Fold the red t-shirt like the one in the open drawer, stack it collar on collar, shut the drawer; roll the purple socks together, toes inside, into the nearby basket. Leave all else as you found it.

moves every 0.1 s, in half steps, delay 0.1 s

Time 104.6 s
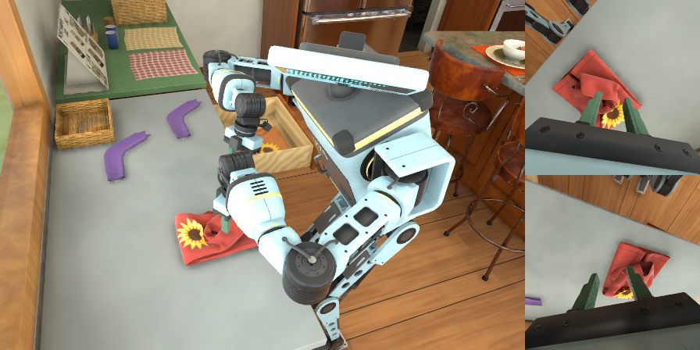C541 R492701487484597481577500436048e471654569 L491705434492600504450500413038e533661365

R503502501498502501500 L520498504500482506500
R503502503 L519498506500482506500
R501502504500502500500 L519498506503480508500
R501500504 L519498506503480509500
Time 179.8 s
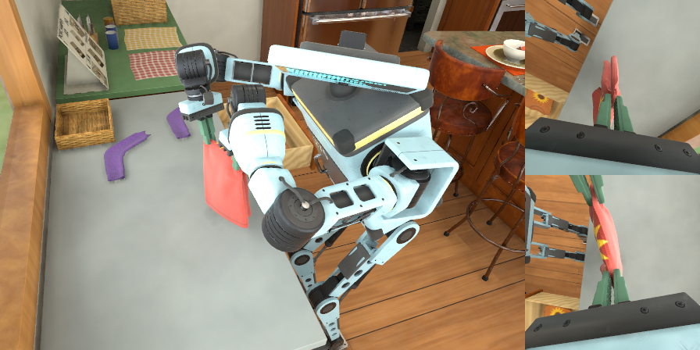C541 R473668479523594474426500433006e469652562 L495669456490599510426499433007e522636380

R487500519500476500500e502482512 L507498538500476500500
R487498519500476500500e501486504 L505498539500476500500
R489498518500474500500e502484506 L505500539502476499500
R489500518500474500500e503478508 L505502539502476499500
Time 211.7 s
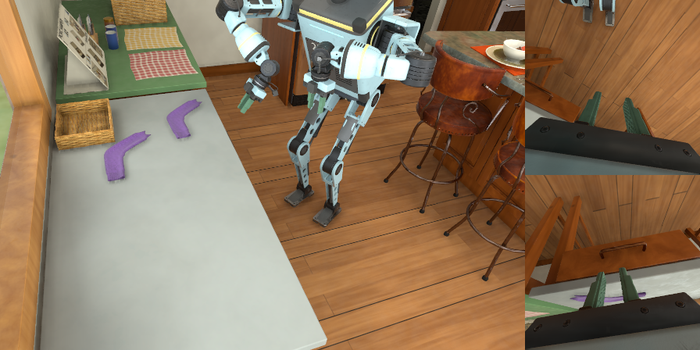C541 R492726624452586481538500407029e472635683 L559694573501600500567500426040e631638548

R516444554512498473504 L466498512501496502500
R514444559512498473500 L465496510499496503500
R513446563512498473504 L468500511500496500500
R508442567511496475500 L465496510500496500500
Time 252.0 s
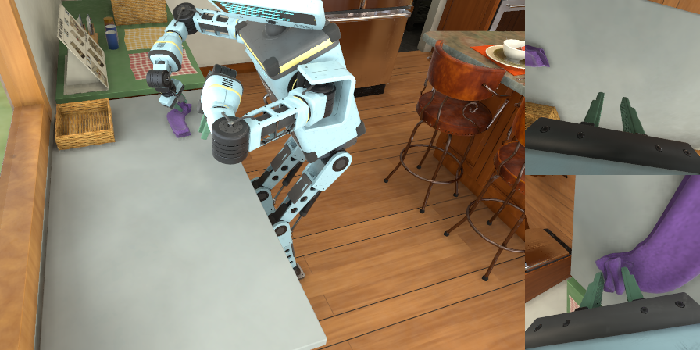C541 R427729624529583548457556429032e432650664 L460698528468594490531500405030e489650458

hold
R499502498499500503494
R497504499497500503488
R497504497497500503500
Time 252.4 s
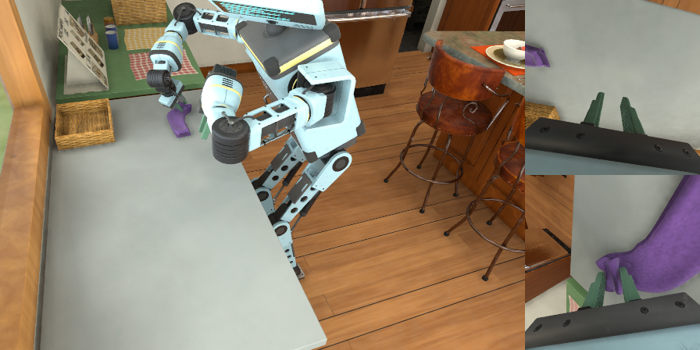C541 R427730624528584547457555428020e432650665 L460698528468594490531500405030e489650458

R499504496496500501493
R498504494496500501500
R496504495497500503486
R496504495495500504500
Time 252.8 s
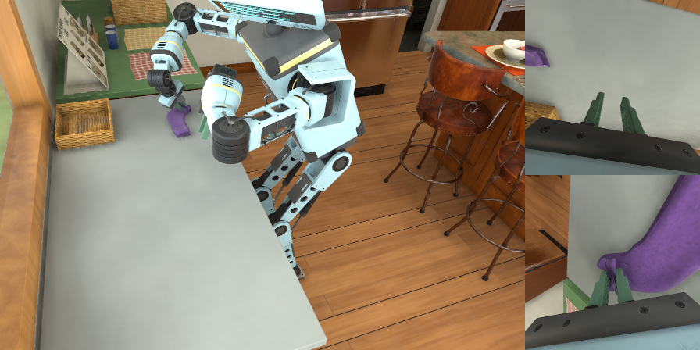C541 R427730623526585545456552427007e432650665 L460698529468594490531500405030e489650458

R496504495
hold
R499502498498500501500
hold
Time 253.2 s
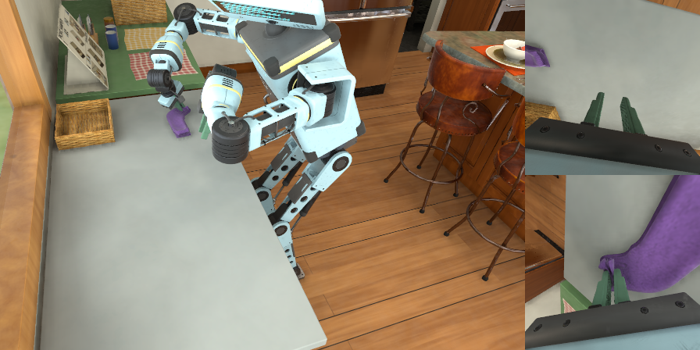C541 R426731622526587543455550426007e433650666 L460698529468594490531500405030e489650458

R500500500500500500500
R500494500502500499500
R499486498506500498500
R497482497509500495500
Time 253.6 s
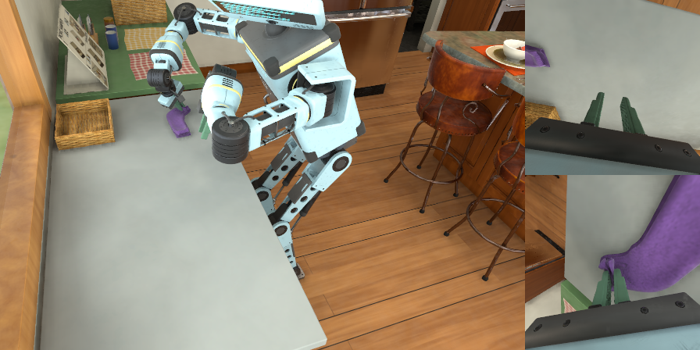C541 R426729622526586545456552427007e432650665 L460698529468594490531500405030e489650458

R496480495511500494500
R496484493510500492500
R496488493512500492500
R496492493513500494500
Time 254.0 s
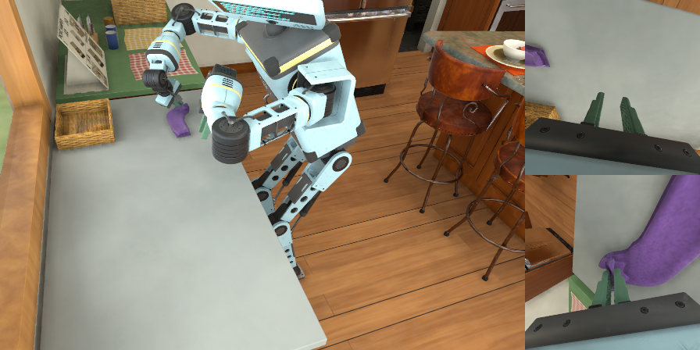C541 R425726620531580551459560431007e430649659 L460698529468594490531500405030e489650458

R495494491513500494500
R495496491512500492500
R495500491512500492500
R494508489513500494500
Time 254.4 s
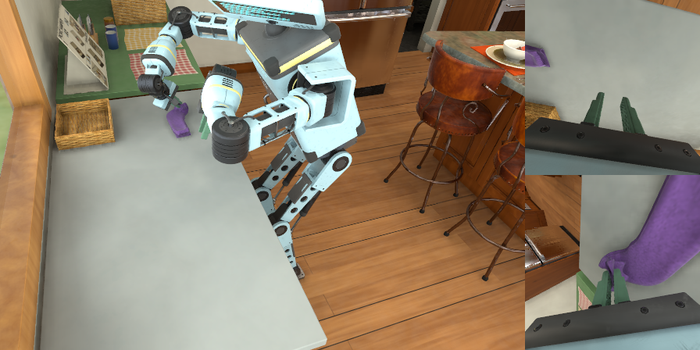C541 R424725618535573558462568437007e428651652 L460698529468594490531500405030e489650458

R494514489513500494500
R496514493509500495500
R496510495506500498500
R499506498504500499500
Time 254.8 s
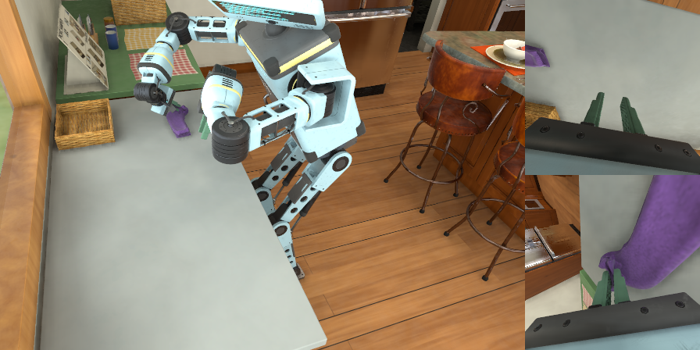C541 R423728617538568563465574442007e427654646 L460698529468594490531500405030e489650458

R500502500
hold
hold
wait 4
R501496502500500500514
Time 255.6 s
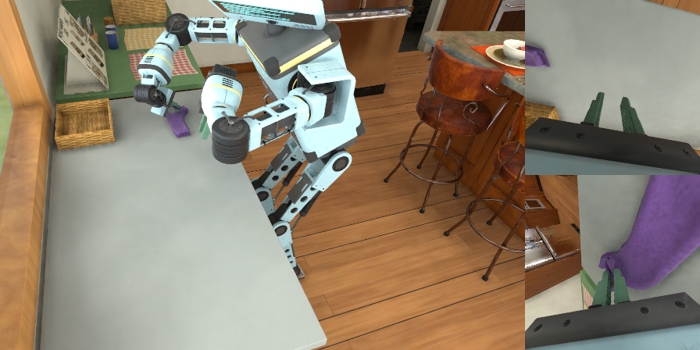C541 R423728617538567564465574443007e427654645 L460698529468594490531500405030e489650458

R503494503500500500513
R500494500494500502500
R496494493489498506500
R495496491482500510500
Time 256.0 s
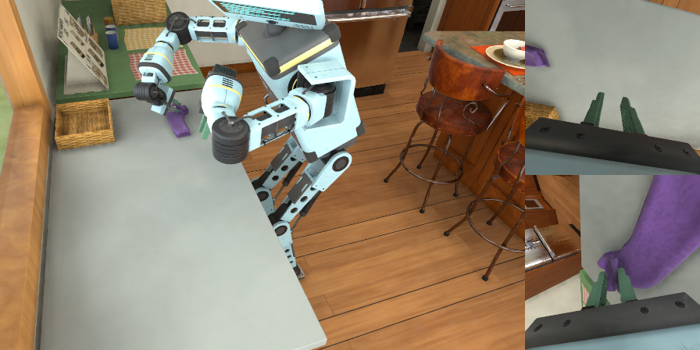C541 R423727616536570561464571440020e427652648 L460698529468594490531500405030e489650458

R495500491475500515500
R494502489472500516500e508480544
R494502487472500516504
R494502487472500516500
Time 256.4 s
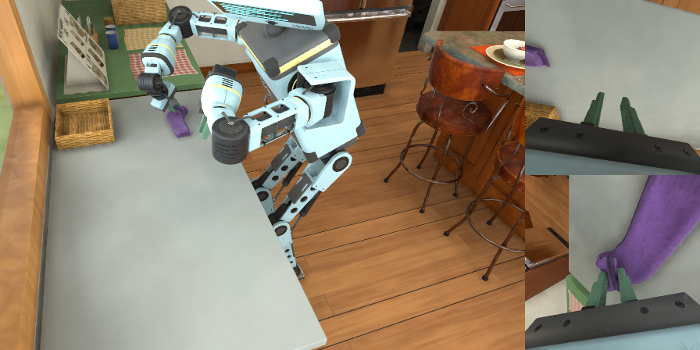C541 R422727614527585546457553427024e429649656 L461698529468594490531500405030e489651458

R491504486470500519504
R491508486468500519500
R493508485468500517504
R493506485468500517500
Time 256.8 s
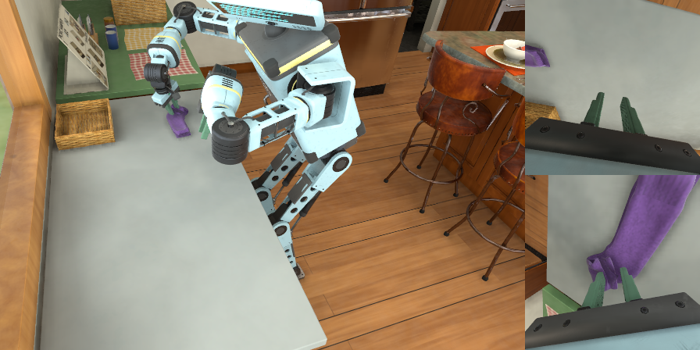C541 R420728611514596524451528417032e433648667 L460698529468594490531501405030e489651458

R494508489468500519500
R495508491470500519500
R496506495474500515500
R499504496480500511500
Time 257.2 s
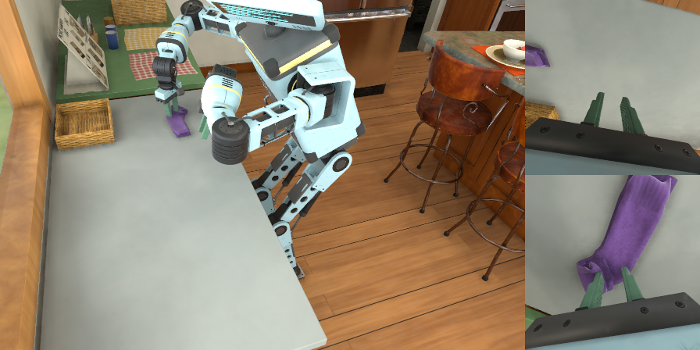C541 R418729609501600502449503414032e439650678 L461698529468594490531501405030e489651458

R499504498489500506500
R499498498494500502500
R499488498498502501503
R499480498
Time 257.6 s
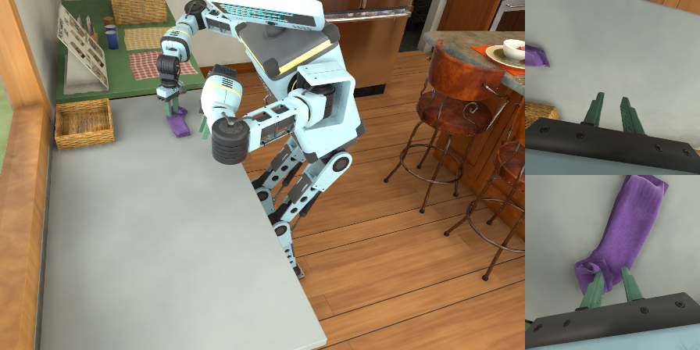C541 R418729609498600497449496414035e441650681 L460698529468594490531500405030e489651458

R499476498498500501503
R500474500497498503500e508486510
R501474502497500503507e508484510
R504474507494500502500
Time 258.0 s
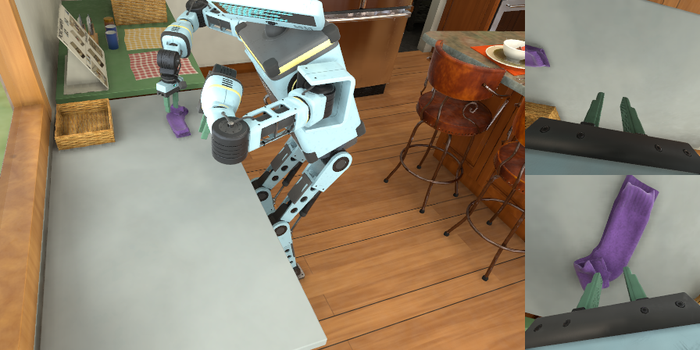C541 R418723609496600495449494414045e443648683 L460698529468594490531500405030e489651458

R506476513494500502506
R510484516495500504500
R510494518495500504505
R511498520493500504500
